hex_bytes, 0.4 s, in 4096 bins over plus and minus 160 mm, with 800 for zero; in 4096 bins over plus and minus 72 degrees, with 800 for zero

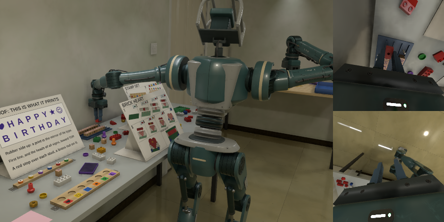R 653 288 1656, 0 100 1, 6 1 -100, 31. L -400 568 1838, 0 100 -1, 88 0 -47, 19. Base. Camera 633, 1 27 96, 100 -2 0

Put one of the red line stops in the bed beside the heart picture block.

800800800800800800B7D7F380E854800800800E8A800800800
